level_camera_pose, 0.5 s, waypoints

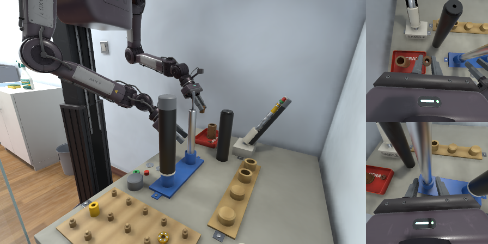R 7 308 667, 76 62 -21, -26 0 -96, 44. L 100 227 839, 53 77 -36, -55 0 -83, 21. Base. Camera 420, 1 34 94, 100 -3 0
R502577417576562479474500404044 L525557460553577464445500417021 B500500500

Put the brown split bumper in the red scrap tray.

R494573419576562479473500404044 L529585468554577466447500415000
